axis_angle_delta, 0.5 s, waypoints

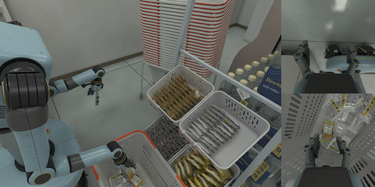R 408 -302 143, 25 -18 -95, -86 -50 -13, 52. L 421 241 264, -33 0 -95, 0 -100 0, 104. Camera 199 -746 1149, 40 64 -65, 85 -53 0

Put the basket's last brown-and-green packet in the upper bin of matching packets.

right position: 2.2 -0.7 -10.9; rotation: 0.82 0.51 -0.26 7.3
